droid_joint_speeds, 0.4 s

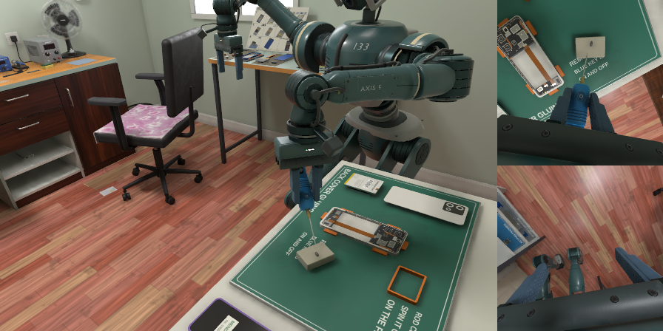R joints -26 135 40 109 -51 82 -138, 398 -251 193, 0 0 -100, 0 -100 0, 110. L joints 105 41 -103 61 96 -92 -95, 586 358 99, 4 8 -100, 92 -40 0, 29. Torso joints 254. Base. Camera 967 781 492, -45 -75 -49, -84 54 -5

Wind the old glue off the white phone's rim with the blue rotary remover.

[0.00, 0.00, 0.00, 0.00, 0.00, 0.00, 0.00, 0.00, 0.20, 0.43, -0.05, 1.07, 0.04, -0.02, 0.63, 1.00, 0.001, 0.000, 0.000, 0.000]
